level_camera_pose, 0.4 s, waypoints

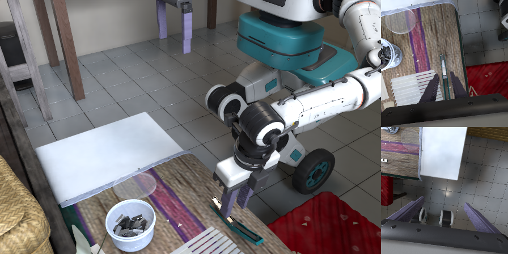R -50 395 990, 0 100 0, -55 0 84, 128. L 98 595 516, -10 99 14, 84 0 55, 36. Camera 662, 0 59 81, 100 0 0
R488599498500600500445500584128 L524649379490599514584500555036

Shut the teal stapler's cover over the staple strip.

L534652364490598516584500555036
